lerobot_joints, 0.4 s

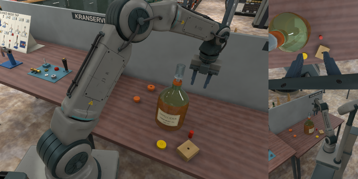R joints 39 33 -21 78 14 70 -38, 419 -457 337, 5 -1 -100, -39 -92 -1, 44. Torso joints 484. Camera -188 -193 741, 80 3 -60, 6 -100 3
{"j1.pos": 39.3, "j2.pos": 32.7, "j3.pos": -20.6, "j4.pos": 77.8, "j5.pos": 13.6, "j6.pos": 69.8, "j7.pos": -38.1, "grip.pos": 40, "t1.pos": 484.5}

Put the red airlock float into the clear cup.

{"j1.pos": 45.5, "j2.pos": 37.2, "j3.pos": -16.1, "j4.pos": 85.3, "j5.pos": 16.8, "j6.pos": 56.9, "j7.pos": -60.9, "grip.pos": 40, "t1.pos": 484.9}
